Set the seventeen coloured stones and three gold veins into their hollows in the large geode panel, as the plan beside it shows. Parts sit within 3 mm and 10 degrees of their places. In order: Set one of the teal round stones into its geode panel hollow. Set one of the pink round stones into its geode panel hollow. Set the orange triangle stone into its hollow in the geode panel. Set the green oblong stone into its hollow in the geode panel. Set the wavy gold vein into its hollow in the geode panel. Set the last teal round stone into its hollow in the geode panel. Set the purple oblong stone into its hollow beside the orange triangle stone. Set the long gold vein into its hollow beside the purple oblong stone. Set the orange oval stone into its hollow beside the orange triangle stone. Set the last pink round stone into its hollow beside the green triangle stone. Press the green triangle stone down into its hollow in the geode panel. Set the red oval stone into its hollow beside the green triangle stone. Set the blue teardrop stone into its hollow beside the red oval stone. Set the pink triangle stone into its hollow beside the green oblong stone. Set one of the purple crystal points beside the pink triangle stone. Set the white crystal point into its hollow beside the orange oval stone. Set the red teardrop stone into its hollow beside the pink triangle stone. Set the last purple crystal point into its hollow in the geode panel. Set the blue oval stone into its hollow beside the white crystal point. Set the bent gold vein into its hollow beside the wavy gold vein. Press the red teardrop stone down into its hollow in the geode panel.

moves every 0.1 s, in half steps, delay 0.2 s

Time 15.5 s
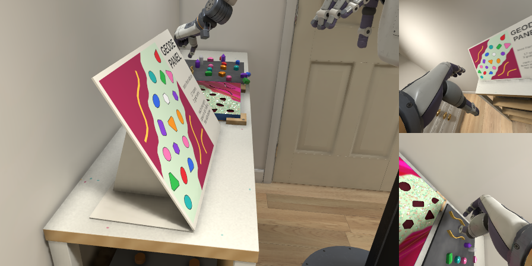C527 R490572554495587549403485517014t515526625i515567626m506544574r490540566l478539560e564466537 L567524395468594487586534537096t515512623i521394624m504394625r487393622l472396602e603457334

R484476502533498482500e514570543
R491476497518502484500e525582552
R493480493498506490500e541592558
R494478494483508498500e551598557
R497476503473508502500e557602551
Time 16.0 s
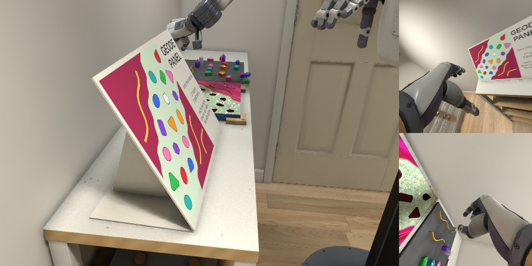C527 R485566554502569572401494509014t515526625i515567626m506544574r490540566l478539560e566482548 L567524395468594487586534537096t515512623i521394624m504394625r487393622l472396602e603457334

R500474514470508505500e562600542
R508472527469510506500e560604532
R518474536470510505500e561602522
R528478549472510506500
R535482556472510506500
